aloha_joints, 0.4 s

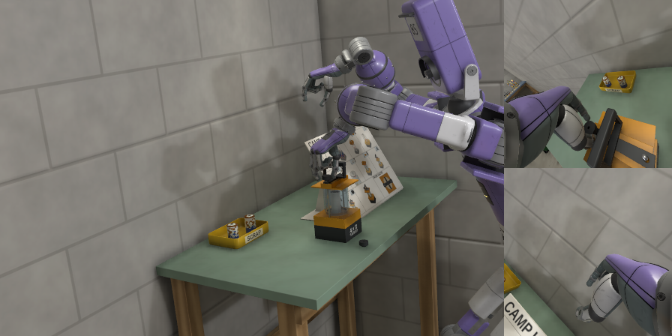R joints 114 79 -36 119 -115 98 -136, 465 -395 381, 32 -11 -94, 89 -30 34, 28, tips 16 17 124, 15 77 126, 6 44 74, -10 40 66. L joints 142 6 -96 104 76 -96 112, 469 -79 201, 1 -1 -100, -96 -27 0, 17, tips 15 -24 125, 15 -70 126, 6 -43 73, -10 -40 65. Torso joints 388. Base. Camera 588 1597 643, 5 -97 -23, -99 -3 -11
[2.476, 0.106, -1.668, 1.823, 1.331, -1.669, 1.958, 0.18, 0.015, -0.024, 0.125, 0.015, -0.070, 0.126, 0.006, -0.043, 0.073, -0.010, -0.040, 0.065, 1.991, 1.376, -0.626, 2.069, -2.000, 1.711, -2.369, 0.29, 0.016, 0.017, 0.124, 0.015, 0.077, 0.126, 0.006, 0.044, 0.074, -0.010, 0.040, 0.066, 0.388, 0.000, 0.000, 0.000]

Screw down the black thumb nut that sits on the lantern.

[2.459, 0.194, -1.658, 1.902, 1.272, -1.533, 1.734, 0.00, 0.016, -0.036, 0.122, 0.016, -0.059, 0.123, 0.006, -0.043, 0.072, -0.010, -0.040, 0.064, 1.989, 1.376, -0.627, 2.070, -2.000, 1.709, -2.367, 0.29, 0.016, 0.017, 0.124, 0.015, 0.077, 0.126, 0.006, 0.044, 0.074, -0.010, 0.040, 0.066, 0.388, 0.000, 0.000, 0.000]
